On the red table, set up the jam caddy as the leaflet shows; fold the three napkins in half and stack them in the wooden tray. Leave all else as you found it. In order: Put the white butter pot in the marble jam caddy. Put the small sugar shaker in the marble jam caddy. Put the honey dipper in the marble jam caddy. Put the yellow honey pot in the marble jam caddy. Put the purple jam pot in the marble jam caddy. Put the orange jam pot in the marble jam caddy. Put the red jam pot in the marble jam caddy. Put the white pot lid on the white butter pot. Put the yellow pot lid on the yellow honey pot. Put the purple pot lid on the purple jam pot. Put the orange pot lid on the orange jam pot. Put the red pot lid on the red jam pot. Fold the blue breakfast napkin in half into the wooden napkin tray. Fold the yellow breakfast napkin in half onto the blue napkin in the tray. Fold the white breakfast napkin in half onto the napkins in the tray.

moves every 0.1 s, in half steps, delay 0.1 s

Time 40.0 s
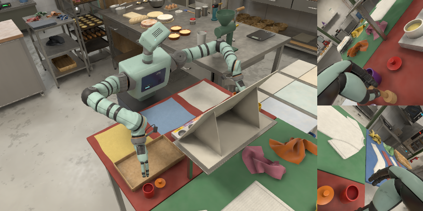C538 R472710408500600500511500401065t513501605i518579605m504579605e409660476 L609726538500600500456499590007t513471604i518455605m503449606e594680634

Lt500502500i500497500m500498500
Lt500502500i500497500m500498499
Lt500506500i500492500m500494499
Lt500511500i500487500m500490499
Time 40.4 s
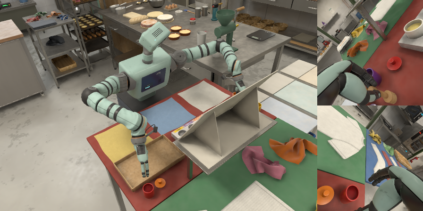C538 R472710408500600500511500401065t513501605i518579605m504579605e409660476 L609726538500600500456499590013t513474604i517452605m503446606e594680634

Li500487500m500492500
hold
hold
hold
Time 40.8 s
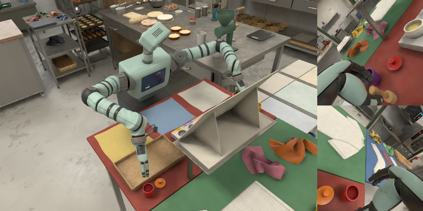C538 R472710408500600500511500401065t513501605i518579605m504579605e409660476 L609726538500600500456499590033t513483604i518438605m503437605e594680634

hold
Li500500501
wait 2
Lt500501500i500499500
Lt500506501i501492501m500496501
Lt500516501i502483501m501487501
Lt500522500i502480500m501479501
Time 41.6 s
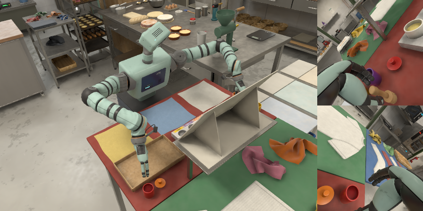C538 R472710408500600500511500401065t513501605i518579605m504579605e409660476 L609726538500600500456499590042t513487605i518432606m503435606e594680634

Lt500520498i502482498m502478499
hold
hold
hold
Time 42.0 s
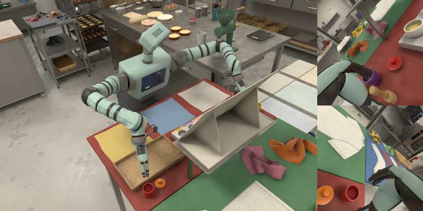C538 R472710408500600500511500401065t513501605i518579605m504579605e409660476 L609726538500600500456499590081t513509604i520413605m505412606e594680634

hold
L500498504498500499500t500492501i500505500m500506500
L501498505t500489501i500511500m500511500
L501496505t500486501m500512500
Lt500488500i500506499m500512500
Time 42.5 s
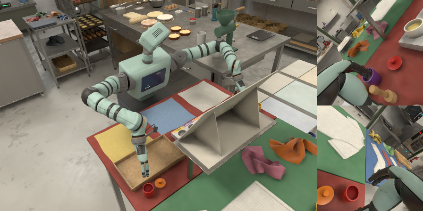C538 R472710408500600500511500401065t513501605i518579605m504579605e408660476 L610726539500600500456500590069t513501605i520422607m505419605e594680634

Lt500489500i500507499m500512500
Lt500488500i500511500m500512500
Lt500488500i500511500m500512500
Lt500490500i500512500m500511500
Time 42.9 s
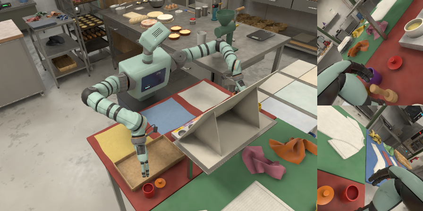C538 R472710408500600500511500401065t513501605i518579605m504579605e409660476 L610726539500600500456500590042t513487605i520432606m505433605e594680635

Lt500498500i500502500m500502500
Lt501493498i500505499m500504499
Lt500498500i500503500m500502500
Lt500495499i500504499m500504499
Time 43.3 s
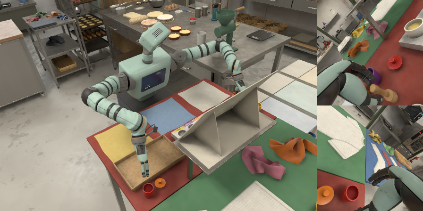C538 R472710408500600500511500401065t513501605i518579605m504579605e409660476 L610726539500600500456500590027t513479604i520440605m505441605e594680635

Lt500501500i500501500m500501500
Lt500497500i500502500m500502500
Lt500502501i500500501m500500501
hold
Lm500499500
hold
Lt500496500i500504500m500504500
Lt500494500i500507500m500505500
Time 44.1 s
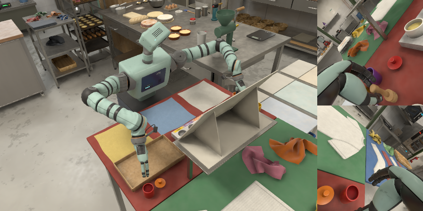C538 R472710408500600500511500401065t513501605i518579605m504579605e409660476 L610726539500600500456500590024t513479605i520442606m505443605e594680635

Lt500494500i500507500m500505500
Lt500494500i500507500m500506500
Lt500494500i500507500m500505500
Lt500499500m500503500
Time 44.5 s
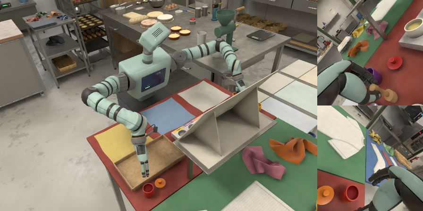C538 R472710408500600500511500401065t513501605i518579605m504579605e409660476 L610726539500600500456500590011t513473605i520450606m505449606e594680635

Lt500494498i499503499m500502499
Lt501489496i499504497m500503497
Lm500503498
Lt501492497
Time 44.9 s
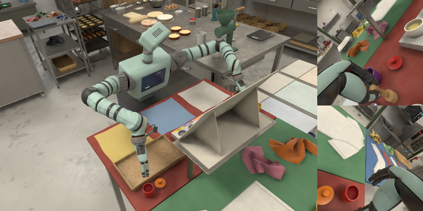C538 R472710408500600500511500401065t513501605i518579605m504579605e409660476 L610726539500600500456500590009t513472605i520452606m506449605e594680634

Li499504499
hold
hold
L499482502
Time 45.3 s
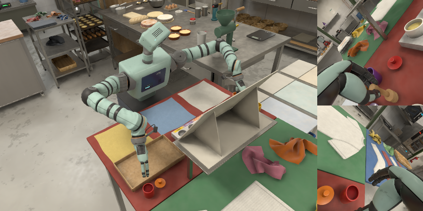C538 R472710408500600500511500401065t513501605i518579605m504579605e409660476 L610726539500600500456500590010t513472604i521451606m506449605e594680635

L497466501
L496452500
L488442497
L461454487500502500500
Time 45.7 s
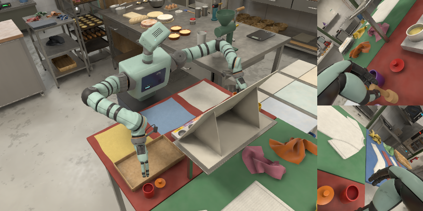C538 R472710408500600500511500401065t513501605i518579605m504579605e408660476 L609718539500600500456500590010t513472604i521451606m506449605e594677634

L436472475500504500500
L426484468500506500500
L421492468t501492498i499505498
L420496470499504502500
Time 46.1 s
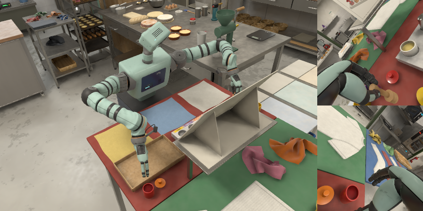C538 R472710408500600500511500401065t513501605i518579605m504579605e409660476 L595713533500600500459500591009t513472604i521451606m506449605e595678627

L421494468500506500500m499504498
L422494466500506500500
L422496466499506502500
L424496463499508502500
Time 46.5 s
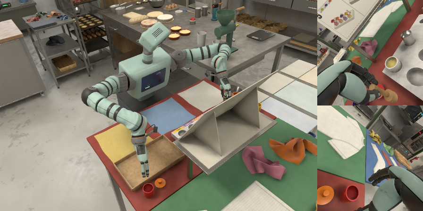C538 R472710408500600500511500401065t513501605i518579605m504579605e409660476 L578713525500600500462500593009t513472604i521452605m505449605e597680614

L428496461500508500500
L430496457500508500500
L429496454500510500500
L430496453499510502500
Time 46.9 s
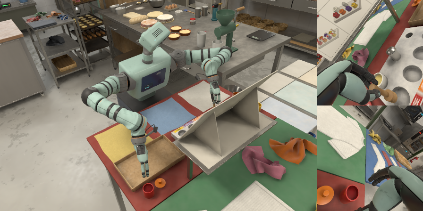C538 R471710408500600500511500401065t513501605i518579605m504579605e408660476 L562712516500600500468500595009t513471604i521452605m505450605e595681597

L430496453499510502500
L432496454500510500500
L435496453497510501500
L437496449497510501500
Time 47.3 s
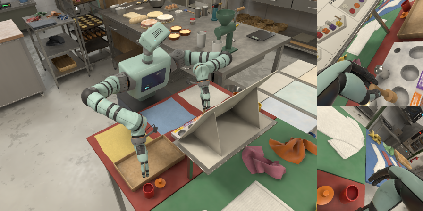C538 R471710407500600500511500401065t513501605i518579605m504579605e408660476 L547712505500600501475499597009t513471604i521452605m505450605e590681580

L439498446498510499500
L447498439498510499500
L460498433499508502500
L473498427499508502500
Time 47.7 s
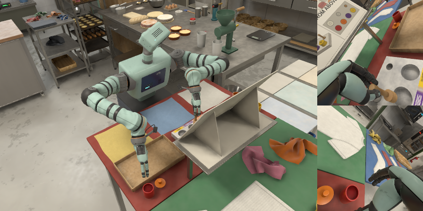C538 R471710407500600500511500401065t513501605i518579605m504579605e408660476 L534712491500600501483499598009t513471604i521452605m505450605e580681565

L481498424497508501500
L488498433496506500500
L493498445497504501500
L496502459497504501500
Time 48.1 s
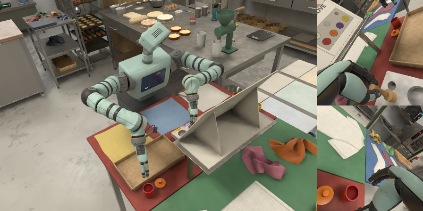C538 R471711407500600500511500401065t513501605i518579605m504579605e408660476 L530713475500600501488499599009t513471604i521452605m505450605e571683555

L498506471
L502510485
L502512497
hold
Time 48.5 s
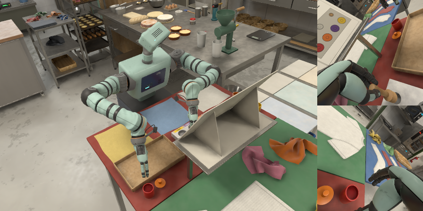C538 R471710407500600500511500401065t513501605i518579605m504579605e408660476 L529715469500600500489500599009t513471604i521452605m505450605e568686553

hold
L501496503
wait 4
L502496504
hold
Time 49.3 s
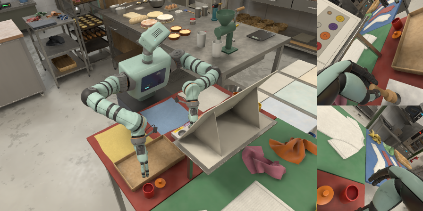C538 R471710407500600500511500401065t513501605i518579605m504579605e408660476 L529716469500600500489500599009t513471604i521452605m505450605e568686553

Lt499492498i498505499m501504499
hold
hold
L499500506
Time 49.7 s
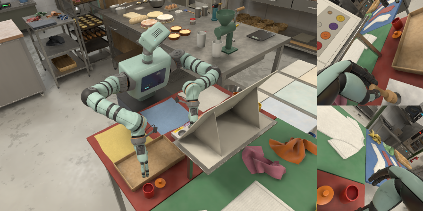C538 R471710407500600500511500401065t513501605i518579605m504579605e408660476 L529716469500600500489500599009t512472605i520452606m506449605e568686553

L496502507500502500500
L496504507
L497506505
L501506503
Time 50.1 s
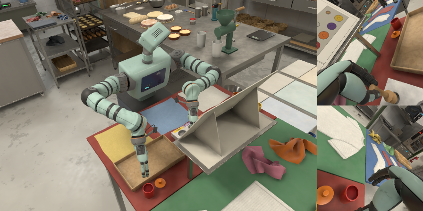C538 R471710407500600500511500401065t513501605i518579605m504579605e408660476 L529717469500600500490500599009t512472605i520453606m506449605e569687553

L501506503
L500506504t502491497i499503498
L500506504
L501506503t502493498
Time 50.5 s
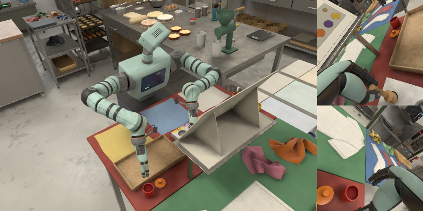C538 R471710407500600500511500401065t513501605i518579605m504579605e408660476 L528719469500600500490500599009t512472604i520452605m506449605e569688553

L501506503t501493498
L501504503
L501504503t500493498
L500506504
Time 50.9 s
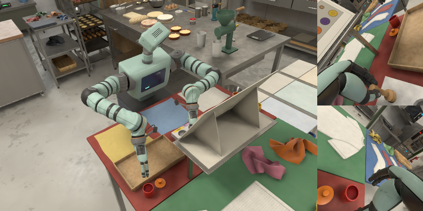C538 R471710407500600500511500401065t513501605i518579605m504579605e408660476 L529721469500600500490500599009t513472604i520452605m506449605e569689553

L500506504
L501506503
L501506503
L501504503
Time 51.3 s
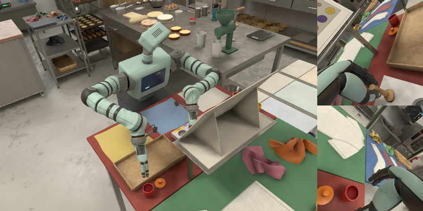C538 R471710407500600500511500401065t513501605i518579605m504579605e408660476 L529723469500600500490500599009t513472604i520452605m506449605e569691553

hold
Lt500492498
hold
Lm499505498
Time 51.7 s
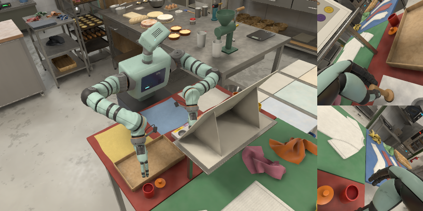C538 R471710408500600500511500401065t513501605i518579605m504579605e408660476 L529724469500600500490500599009t513472604i520452605m506449605e569691553

Lt500495499i500502500m500503499
Lt500499500i500501500m500501500
Lt500501500i500499500m500499500
Lt500501500i500498500m500498500
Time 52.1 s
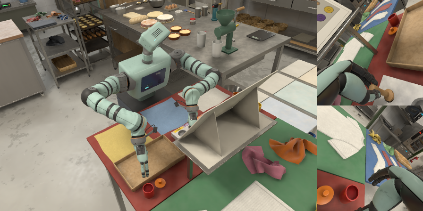C538 R471710407500600500511500401065t513501605i518579605m504579605e408660476 L529724469500600500490500599010t513473605i520452605m506449606e569691553

Lt500502500i500497500m500497500
L500496504t500502500i500497500m500497500
Lt500507500i500491500m500493500
Lt500510500i500488500m500490500
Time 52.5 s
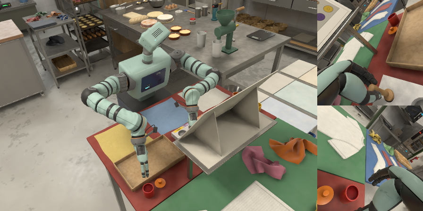C538 R471710407500600500511500401065t513501605i518579605m504579605e408660476 L529724469500600500490500599016t513475605i520449605m506446605e569691553

hold
Li500494500
hold
hold
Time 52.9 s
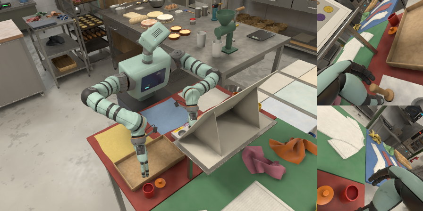C538 R471710407500600500511500401065t513501605i518579605m504579605e408660476 L529724469500600500490500599036t513484605i520437605m506436606e569691553

hold
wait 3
L501482503
L501464505t500501500i500499500m500499500
L508458518498498499500
